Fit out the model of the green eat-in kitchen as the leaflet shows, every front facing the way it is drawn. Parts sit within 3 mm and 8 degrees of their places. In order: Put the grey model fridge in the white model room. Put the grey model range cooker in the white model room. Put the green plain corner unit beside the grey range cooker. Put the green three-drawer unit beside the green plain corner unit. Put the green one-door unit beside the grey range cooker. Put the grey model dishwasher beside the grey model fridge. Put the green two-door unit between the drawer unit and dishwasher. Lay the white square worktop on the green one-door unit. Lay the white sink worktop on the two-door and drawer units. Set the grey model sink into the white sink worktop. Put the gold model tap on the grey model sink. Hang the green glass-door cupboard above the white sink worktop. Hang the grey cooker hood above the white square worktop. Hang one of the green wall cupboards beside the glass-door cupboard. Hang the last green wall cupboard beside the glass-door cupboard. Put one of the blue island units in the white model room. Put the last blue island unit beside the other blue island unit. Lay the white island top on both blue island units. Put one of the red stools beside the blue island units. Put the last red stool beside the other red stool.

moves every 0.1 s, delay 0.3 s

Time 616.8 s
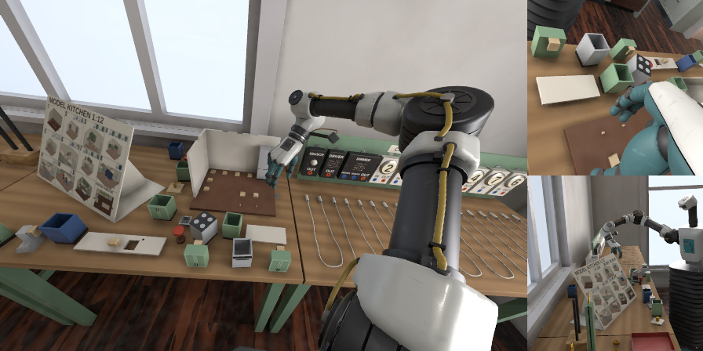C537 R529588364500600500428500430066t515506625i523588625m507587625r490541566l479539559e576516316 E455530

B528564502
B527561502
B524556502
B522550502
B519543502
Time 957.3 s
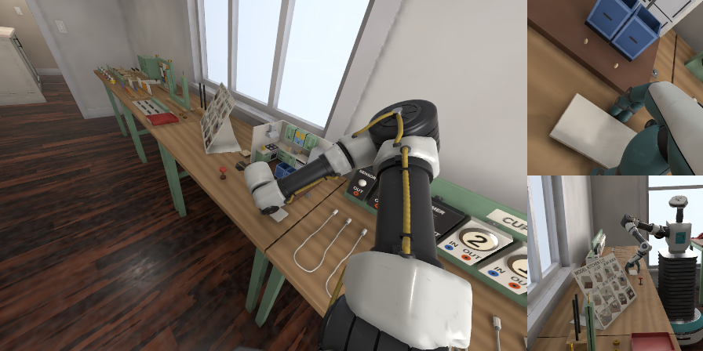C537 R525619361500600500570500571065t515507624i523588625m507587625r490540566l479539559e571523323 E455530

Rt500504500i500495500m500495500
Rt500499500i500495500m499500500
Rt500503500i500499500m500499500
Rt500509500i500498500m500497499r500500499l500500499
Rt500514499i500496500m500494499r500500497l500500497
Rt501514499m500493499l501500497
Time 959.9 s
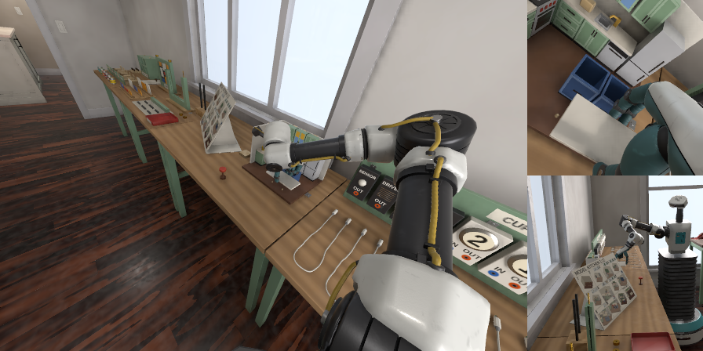C537 R535597384499600500571501570053t515512624i523581625m506581625r490542556l478542551e580524318 E455530

R511505526
R506513515
R502511505
hold
hold
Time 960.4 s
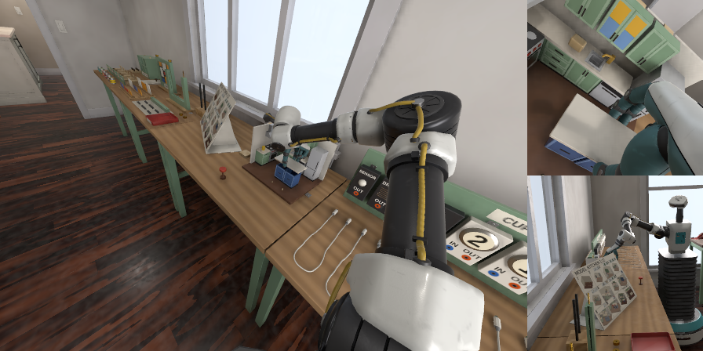C537 R543594402499600500572501570053t515512624i523581625m506581625r490542556l478542551e573519320 E455530

hold
hold
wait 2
R500498498
hold
hold
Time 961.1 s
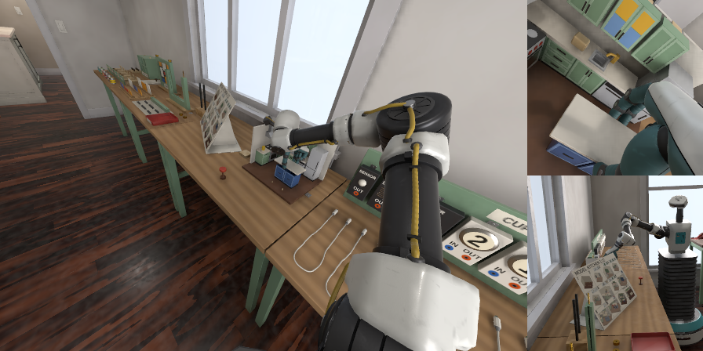C537 R543596403500600500572500570053t515512624i523581625m506581625r490542556l478542551e571520321 E455530

R500500498
R500502498
R500505498500499499500
R501506498
R501507498
R500506498
R500503499
hold
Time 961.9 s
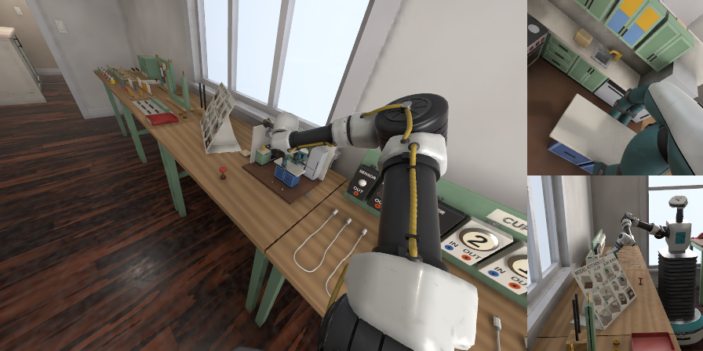C537 R543599402500600500571500570053t515512624i523581625m506581625r490542556l478542551e571520321 E455530

R500499498
R500499498
hold
Rt500507500i500497500m500496500
Rt500499500i500499500m500499500
Rt500498500i500502500m500502500
Rt500496500i500504500m500504500
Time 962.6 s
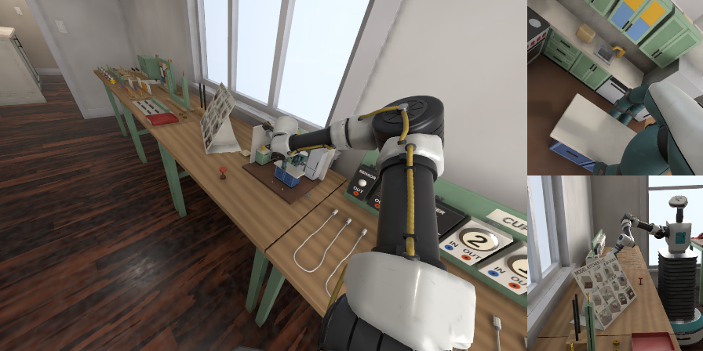C537 R543601403500600500571500571054t515512624i523581625m506581625r490542556l478542551e571521322 E455530

Rt500493500i500507500m500507500r500499502l500499501
Rt500495500i500505500r500497503l501497503
Rm500503500r500499506l501498505
Rr500500504
R500492498500501500500r500499503l500500502
R500482498r500500502l500500502
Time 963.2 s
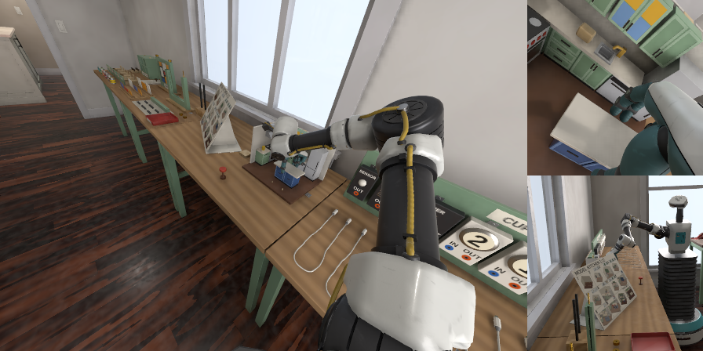C537 R543601402500600500571500571068t515505624i523588625m506588625r490540559l479539553e571521322 E455530

R501469497500506500500r500500502
R502457495500514500500m501500500r500500502
R504448493500524500500r500500502l501500502
R504442493500531500500r500500502
R505442493500533500500
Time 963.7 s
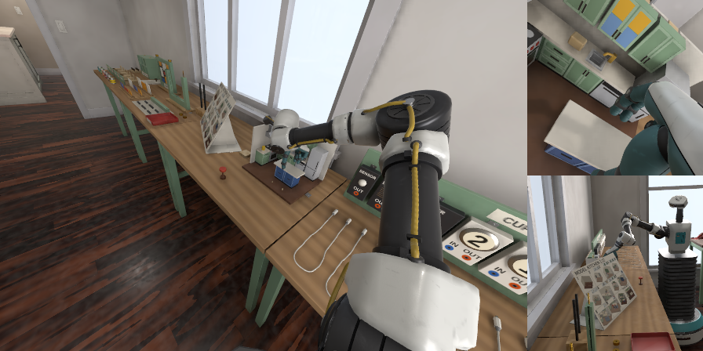C537 R543594402500600500575500567068t515505624i523588625m506589625r490540564l478539557e570519321 E455530

R505443493500533499500l500500501
R504448493500529500500
R503455494500522500500
R502468495500514500500
R502482497
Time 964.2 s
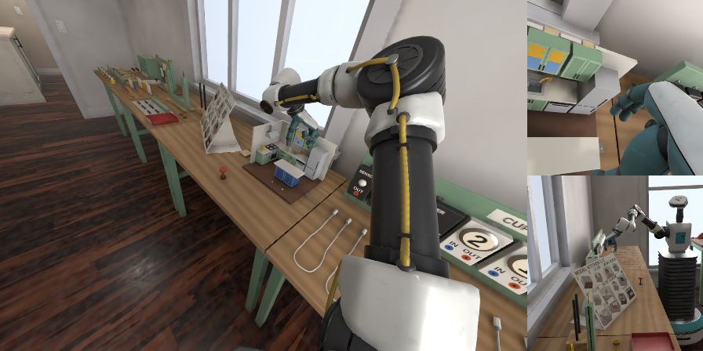C537 R546567400500600500597500522068t515505624i523588625m507589625r490540566l479539559e554505318 E455530

hold
hold
hold
hold
B502500499
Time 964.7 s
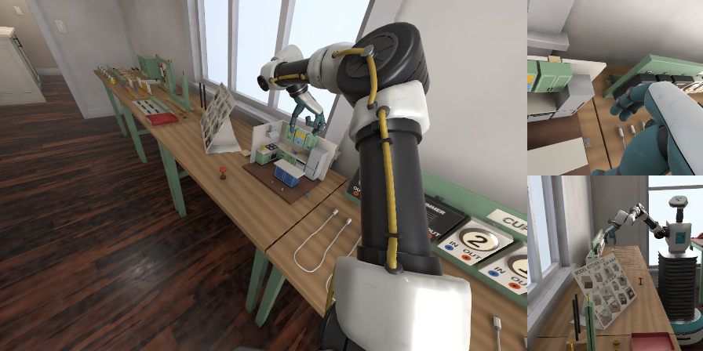C537 R546557399500600500600500506068t515505624i523588625m507589625r490540566l479539560e546502317 E455530

B506500498
B510500497
B515499496
B519499495
B523499494
B527499493
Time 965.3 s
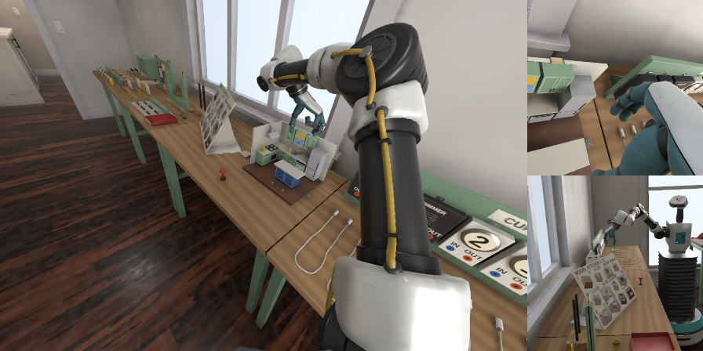C537 R546557399500600500600500506068t515505624i523588625m507589625r490540566l479539560e545503317 E455530

B531499491
B534499490
B537499489
B540499489
B543498488
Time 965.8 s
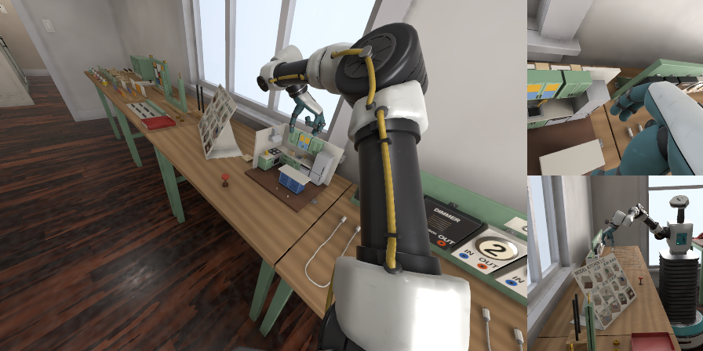C537 R546557399500600500600500506068t515505624i523588625m507589625r490540566l479539560e546503317 E455530

B546498488
B547498487
B550498486
B551498485
B553498485
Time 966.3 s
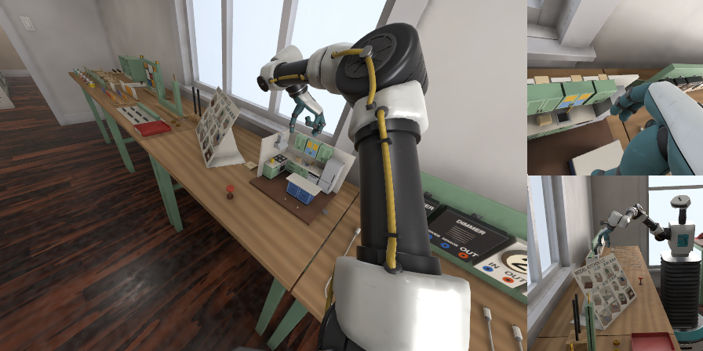C537 R546557399500600500600500506068t515505624i523588625m507589625r490540566l479539560e546503316 E455530

B554498485
B554498485
B554498485
B554498485
R501498497500500500500 B554498485
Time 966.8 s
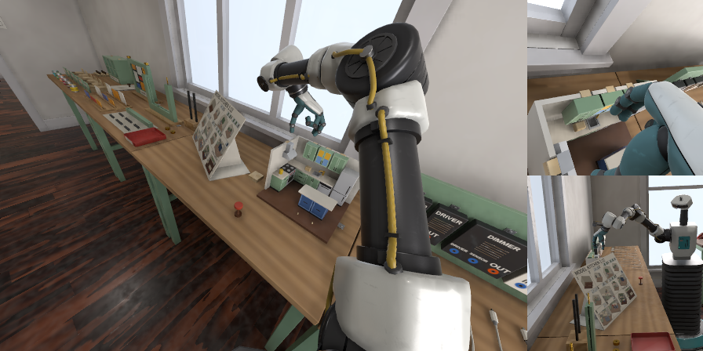C537 R546557399500600500600500506068t515505624i523588625m507589625r490540566l479539560e547503316 E455530

B552498485
R500498498 B550498486
B549498486
B546498487
B545498487
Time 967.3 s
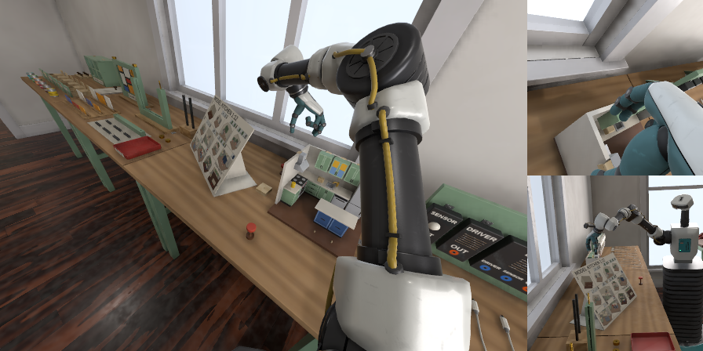C537 R547557399500600500600500506068t515505624i523588625m507589625r490540566l479539560e547502315 E455530

B542498489
B540499489
B536499490
B532499491
B528499492
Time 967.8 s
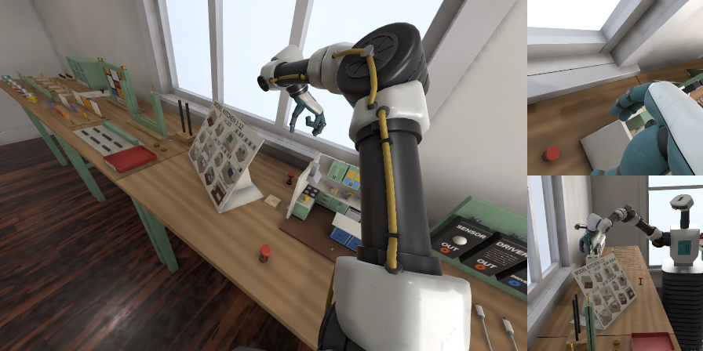C537 R547557399500600500600500506068t515505624i523588625m507589625r490540566l479539560e547502316 E455530

B525499493
B521499494
B517499495
B512500496
B508500498
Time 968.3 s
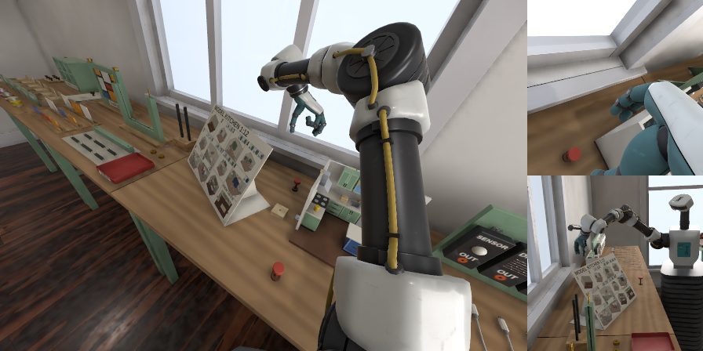C537 R547557399500600500600500506068t515505624i523588625m507589625r490540566l479539560e547502316 E455530

hold
hold
hold
R503511494500505500500t500510500i500490500m500490500
R504526490500511500500t500512500i500488500m500488500
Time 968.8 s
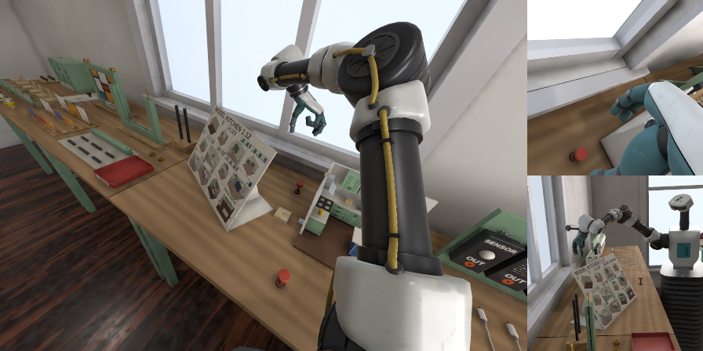C537 R547557398500600500600500506068t515505624i523588625m507589625r490540566l479539560e546502317 E455530

R507541484500519500500t500506500i500498500m500498500
R508547481500526500500t501519497i500492499m499492498r500501498l500500498
R510552479500531500500t500503500i500497500m500497500r500501500l501500500
R510552480500533500500t501516497i500488499m500488498r500500498l500500499
R510549485500530500500t499494501i500501500m500501500r500500501l500500501
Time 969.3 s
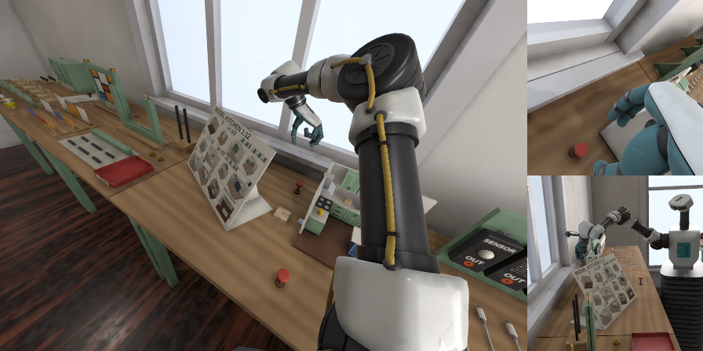C537 R548568395500600500599500488050t515515624i523580625m507581625r490540566l479539560e547505319 E455530

R510544490500525500500
R509535495500517500500m500505501
R508526498500511500500
R504513499
hold
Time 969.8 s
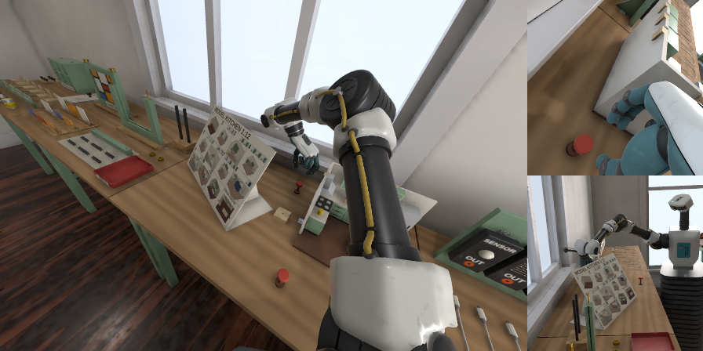C537 R553593388501600500583500444041t515520624i523575625m506576625r490540566l479539559e546516326 E455530

R500498498
hold
hold
R500508498
R500517499
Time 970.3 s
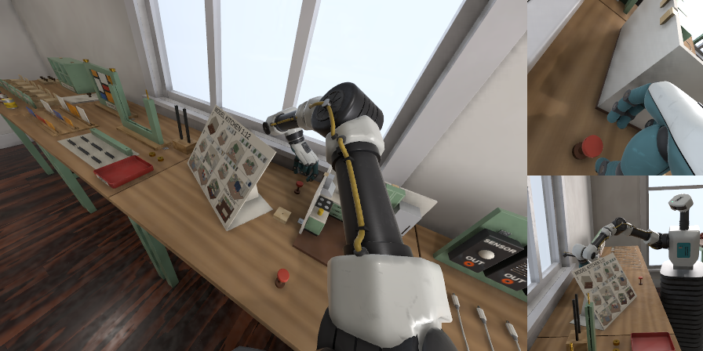C537 R555598389500600500579500438043t514518624i523576625m506577625r490541566l479539560e544521328 E455530

R500522499
R500519499
R500515498
R500511497
R500505497500501501500
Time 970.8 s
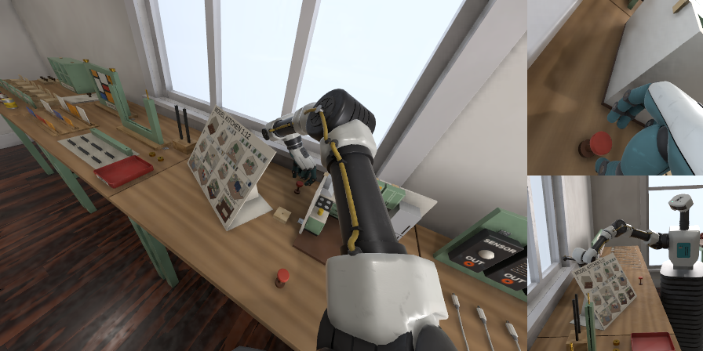C537 R555605389500600500579499439043t514518624i523576625m506577625r490541566l479539560e543524329 E455530

hold
hold
R501498498
hold
Rt501506500i500496500m500495500
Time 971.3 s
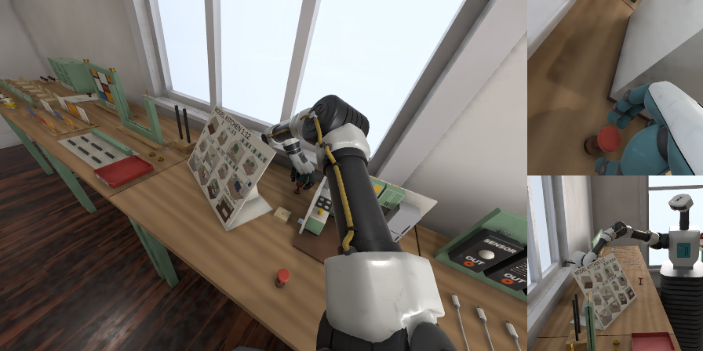C537 R555610389500600500578500438043t514518624i523576625m506577625r490541566l479539560e541526330 E455530

R500498498
Ri500496500m500495500
Rt500504500i500496500m500495500
Rt500504500m500495500
Ri500496500m500495500
Rt500504500i500497500m500495500
Rt500504500i500497500m500495500
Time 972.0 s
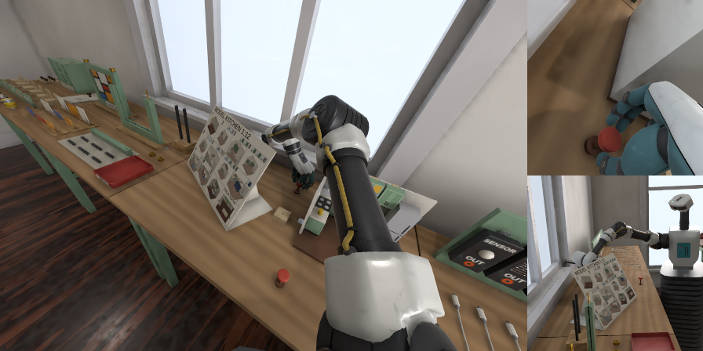C537 R555610389500600500578500438031t515524624i523571625m506570625r490541566l479539560e541527330 E455530

Rt500499500i500496500m500501500
hold
Rt500505499i500501500m500497499
Rt501511498i500500499m500494499r500500498l500500498
Rr500500497l501500497
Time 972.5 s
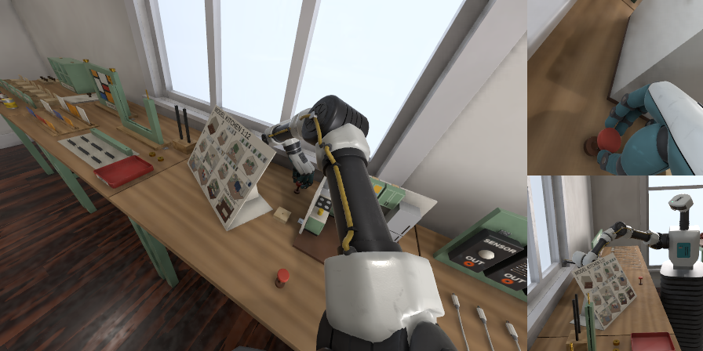C537 R555610389500600500578500438025t515526625i523566625m506566626r490541566l479539560e541527330 E455530

Ri500496499m500495498
R500493497501499500500t500509498m500494498r500500497l501501497
R498485497r500500497
R497472496500497500500t500510498r500500497l500500498
R496461496500494500500r500500497l500500498
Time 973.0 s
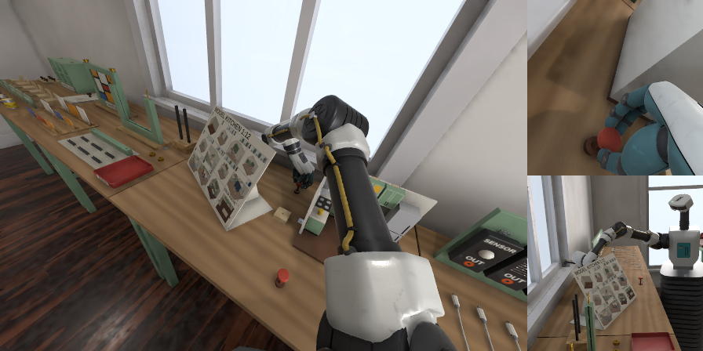C537 R555610389500600500578500438023t516528625i524567625m506566626r490540563l479539557e541527330 E455530

R498452498500490500500t500510497l500500498
R502446501500488500500t500511497m499493497r500501497l500501498
R506444504500486500500l500501498
R509444506500485500500i499496499
R511444508500485500500t501512497r499501499l500501499
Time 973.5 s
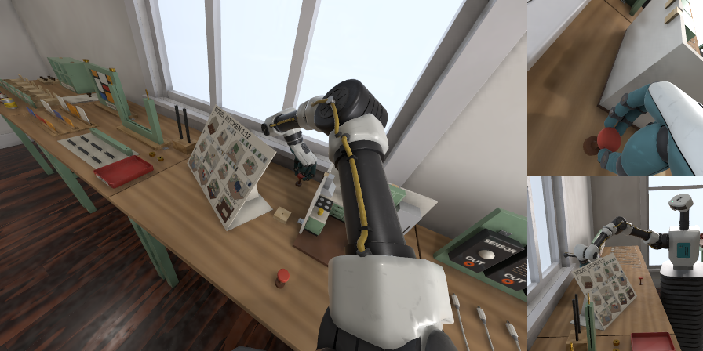C537 R553596388500600500583500444023t516528625i524566625m507566626r490540559l479540553e546518327 E455530

R512444509500486500500i499495499m500493497
R511445509500487499500m500492497r499501499
R511447508500489499500t500513496r500501499
R509452506500491500500
R507460504500493500500
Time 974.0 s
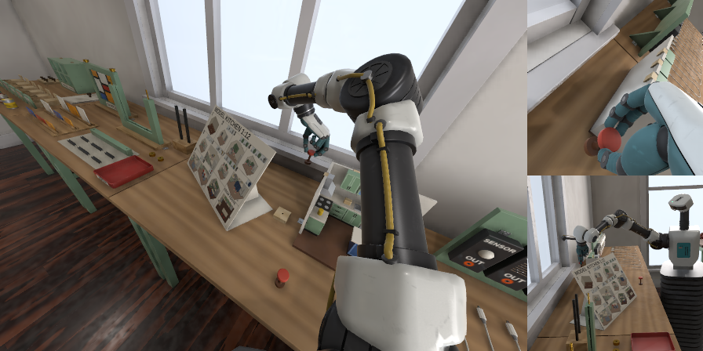C537 R558570392499600500594501465022t516528624i524566625m506565625r490542556l478541551e551509321 E455530

R504471502
R502485500501498499500
hold
hold
hold
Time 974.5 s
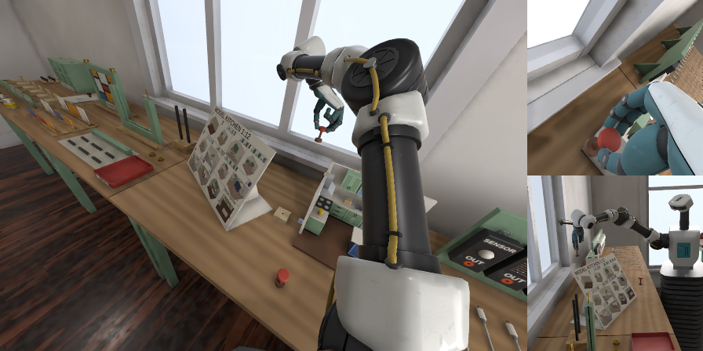C537 R561549396500600499598500479022t516528624i524566625m506565625r490543556l478542551e549506319 E455530

B501501499
B502505494
R499498498 B504513484
B507522472
B511532461
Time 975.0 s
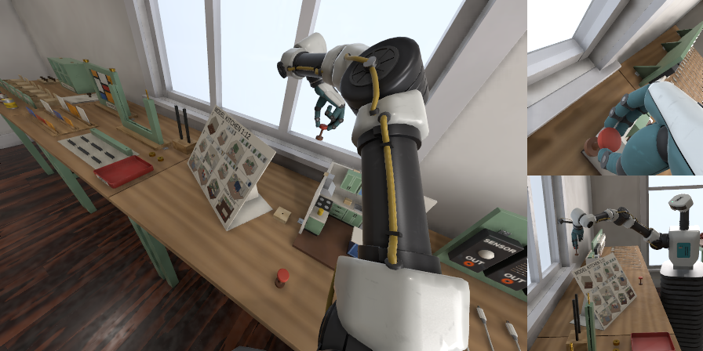C537 R562549396500600500598500480022t516528624i524566625m506565625r490543556l478542551e549505319 E455530

B515541451
B518548441
B521554433
B523559426
B524562422
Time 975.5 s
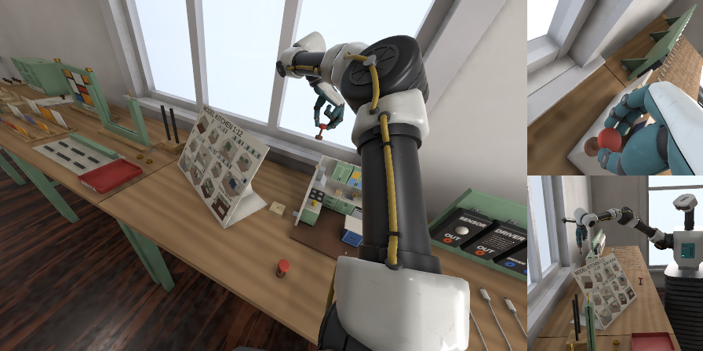C538 R561549396500600500598500480022t516528624i524566625m506565625r490543556l478542551e547505318 E455530

B526565418
B526566418
R499498498500500500500 B526564419
B525563421
B524560425
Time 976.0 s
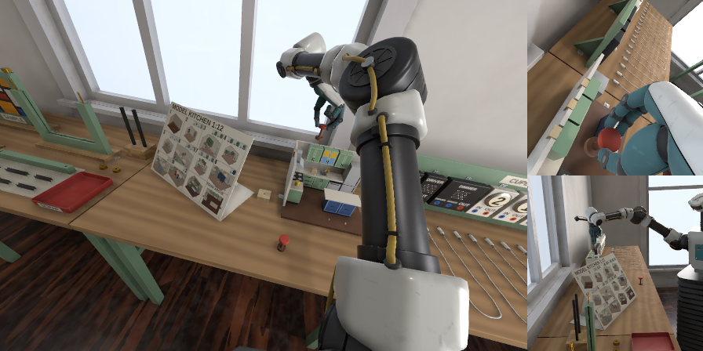C537 R561549396500600500598500480022t516528624i524566625m506565625r490543556l478542551e548506319 E455530

B521556430
B518549438
B516542447
Rt499512497 B513534458
B509526468
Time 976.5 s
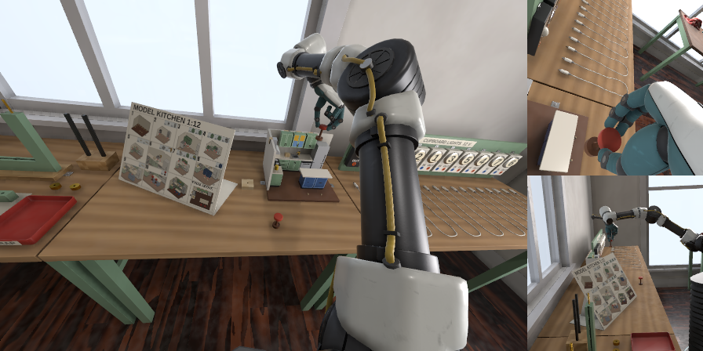C537 R562549397500600500598500480022t516528624i524566625m506565625r490543556l478542551e549506320 E455530

B505516479
B502507491
hold
hold
hold
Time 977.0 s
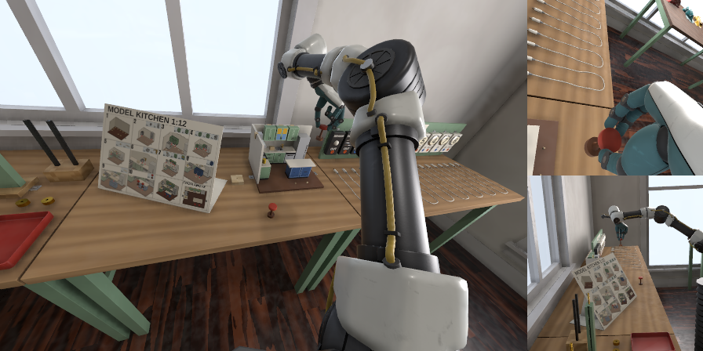C537 R562549397500600500598500480022t515528624i524565625m506565625r490543556l478542551e550506320 E455530

hold
hold
hold
hold
hold
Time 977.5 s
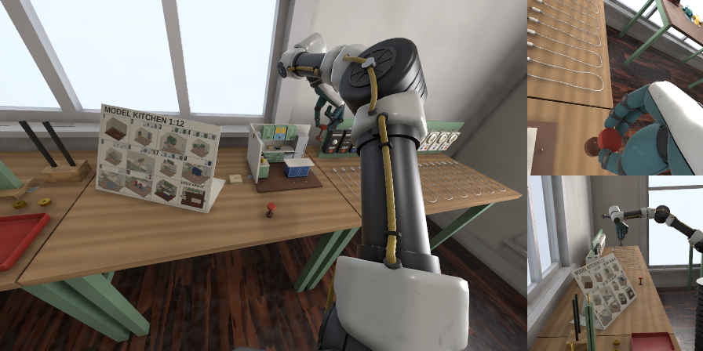C537 R562549396500600500598500480022t515528624i524565625m506565625r490543556l478542551e548506319 E455530

R501512500500498500500
R503526502500495500500
R505542505501491500500
R507548507501487500500
R507553508501484499500
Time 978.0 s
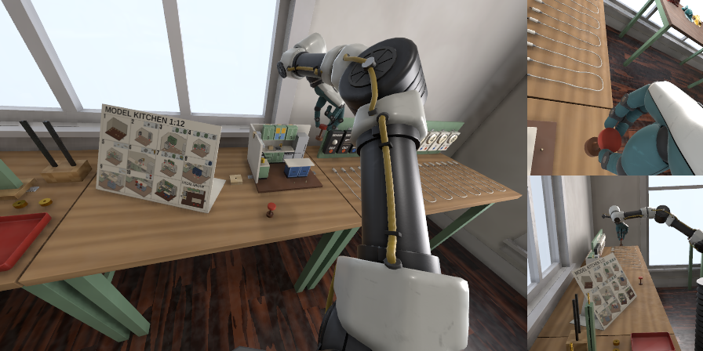C537 R562550397500600500598500480022t515528624i524565625m506565625r490543556l478542551e549506319 E455530

R507555508501483499500t501513497
R507556508502483500500
R506555507502483500500
R505551504501485500500
R503544502501488500500
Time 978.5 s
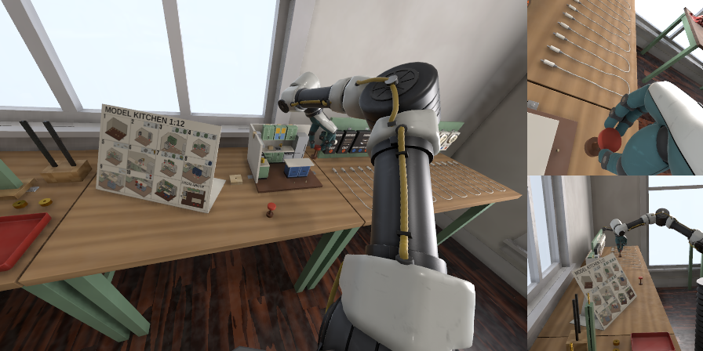C537 R565574401501600500600499502022t515528624i524565625m506565625r490543556l478542551e561512321 E455530

R502535501501492500500
R501526499501494500500
R501514498
R500504498
hold
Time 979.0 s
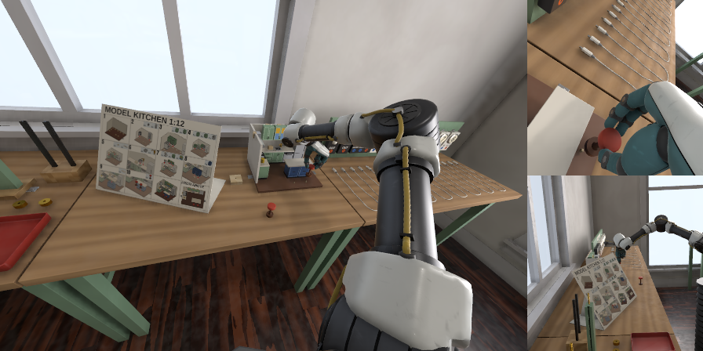C537 R566598404501600502597499524022t515528624i524565625m506565625r490543556l478542551e571524323 E455530

hold
hold
R501499498
R501501499
R501504499
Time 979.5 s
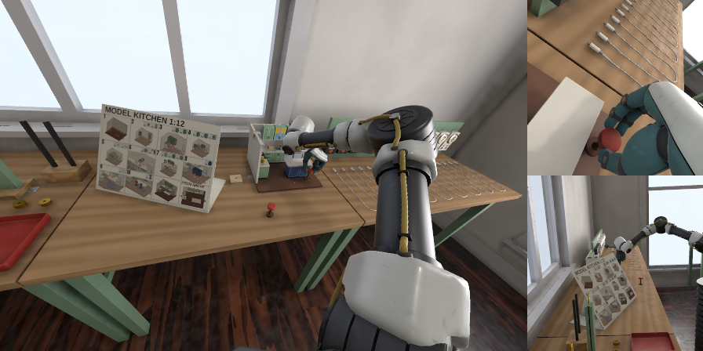C537 R567602404501600502596499527022t515528624i524565625m506565625r490543556l478542551e572526323 E455530

R500504498
R500504498
R500504498
R500505498
R500504498
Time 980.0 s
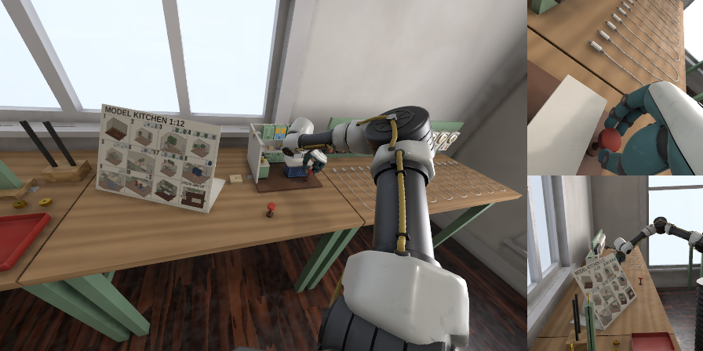C537 R567604404501600502596499527022t515528624i524565625m506565625r490543556l478542551e571526323 E455530

R500502498
hold
hold
R500499498499500500500t501506499i499497500m500496499
Rt499500500i500499500m500499500
Rt500498500i500502500m500502500
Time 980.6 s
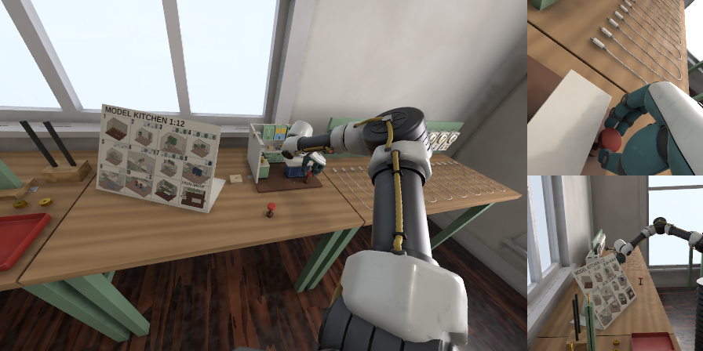C537 R567607404501600503596499527022t515528624i524565625m506565625r490543556l478542551e570527324 E455530

Rt500496500i500504500m500504500
Rt500493500i500508500m500508500r500499502l500499501
Rr500497503l501497503
Rt500497500i500503500r500498506l501498505
Rm500501500r500499504
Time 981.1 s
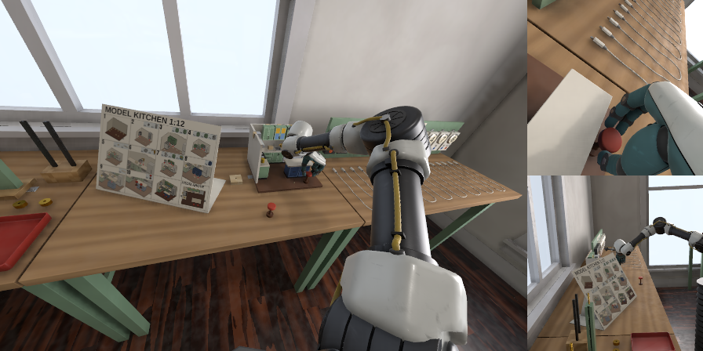C537 R567607404501600501596499527027t515525625i524568625m506567625r490543556l478542551e569527324 E455530

R501494498
R501486498501500500500r500500502l500500502
R500479498r500500502
R500474498r500500502l500500502
R500478498r500500502
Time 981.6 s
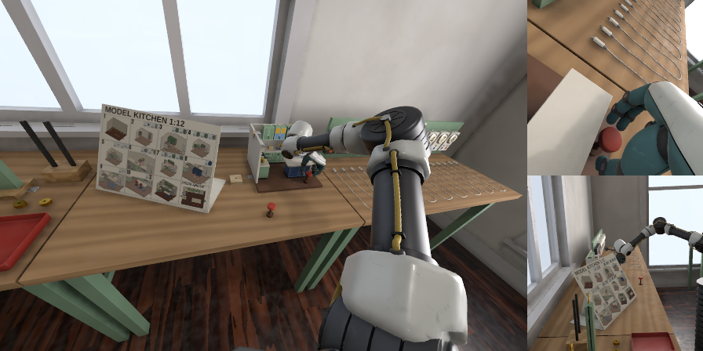C537 R567607404501600501596499527038t515520625i524573625m506574626r490540562l479539556e570527324 E455530

R500487498r500500502l501500502
R500495498r500500502
hold
hold
R491497486500499500500t500497500i500503500m500503500
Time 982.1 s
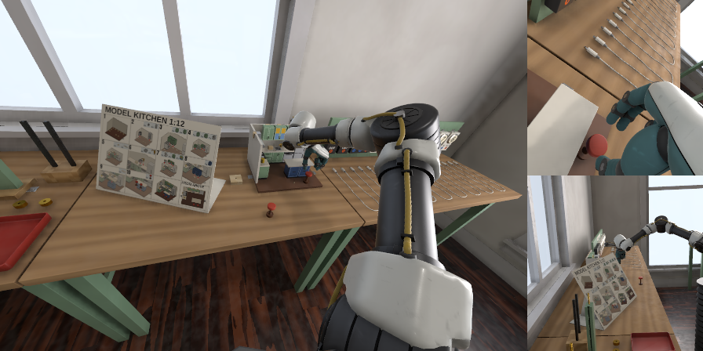C537 R567598404501600502596499527038t515520625i524573625m506574626r490540565l479539559e572524322 E455530

R480496474500497499500
R470493461500495499500
R466491454500494498500
R464489450500494498500
R462488449500493498500
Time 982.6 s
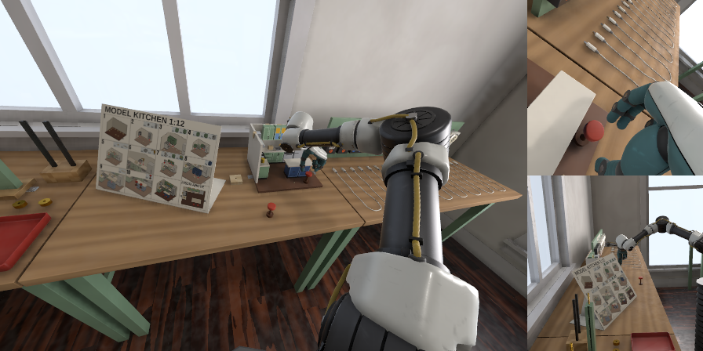C537 R562598398501600502596498529043t515518625i524576625m506576626r490540566l479539560e575525321 E455530

R462487449500492498500
R462488449500491498500
R461491450500491498500
R460494451500491498500
R461502455500491497500
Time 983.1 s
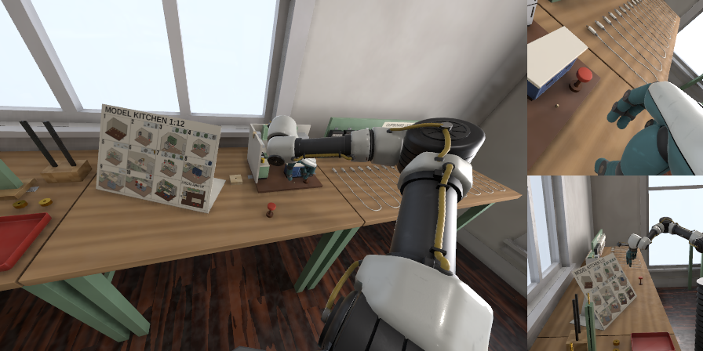C537 R545593375504600504591494540044t515517625i524576625m506577626r490540566l479539560e584527317 E455530

R465509463500491497500
R473517475499493498500
R482519487499495500500
R491514495
hold
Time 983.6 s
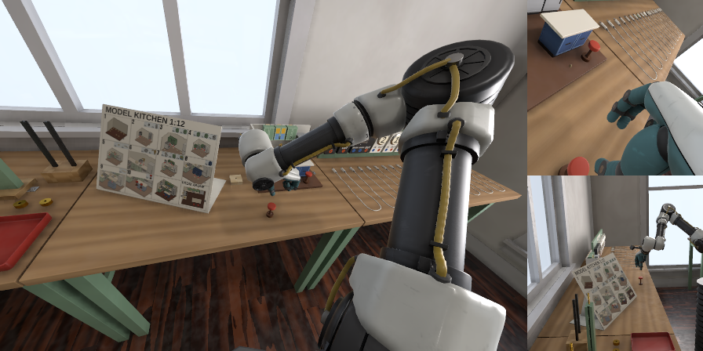C537 R528594355509599507584489553044t515517625i524576625m506577626r490540566l479539560e567504313 E455530

hold
hold
hold
hold
hold
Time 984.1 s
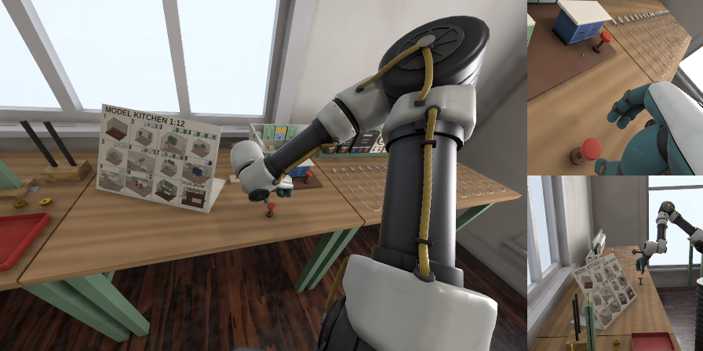C537 R524599353508600506582490556044t515517625i524576625m506577626r490540566l479539560e557500313 E455530

R499498500
hold
hold
hold
R500507498
R500517498500500499500
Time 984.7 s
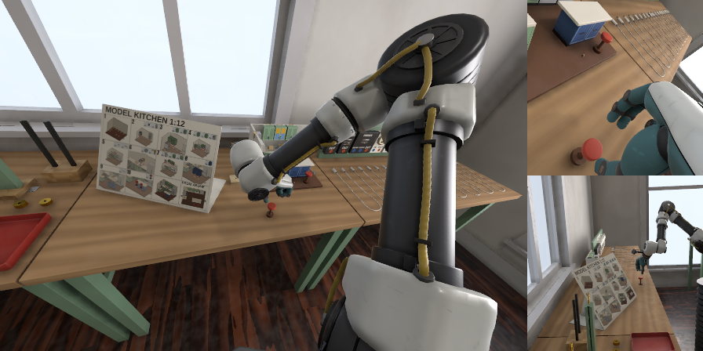C537 R524598354508600506582490556044t515517625i524576625m506577626r490540566l479539560e557500313 E455530

R499523498
R499520499
R499515498
R500511498
R500506498
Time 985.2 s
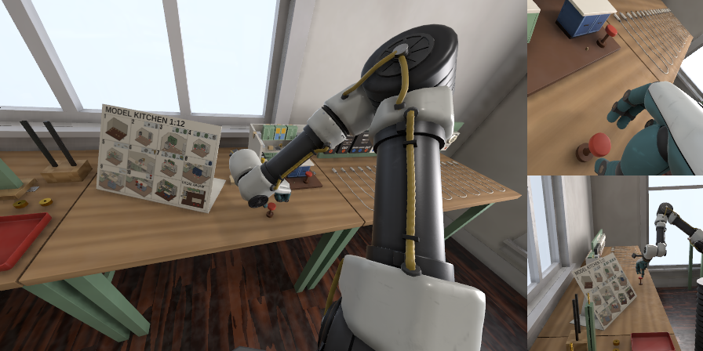C537 R524605353509599506582489556044t515517625i524576625m506577626r490540566l479539560e554502316 E455530

hold
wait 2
R500498499t500507500i500495500m500494500
hold
Rt500506500i500495500m500494500
Rt500505500i500495500m500494500
